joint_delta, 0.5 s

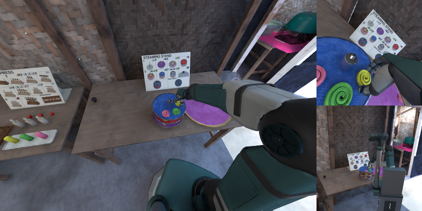R joints -30 8 124 11 0, 474 258 159, 0 0 -100, 86 50 0, 48, tips 15 13 124, 22 77 125, 4 76 125. Torso joints 565. Base. Head 24 53. Camera 8 204 708, 55 25 -80, 41 -91 0

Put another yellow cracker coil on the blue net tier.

R498505502493501485t500506500i499497500m500498500 B500500500
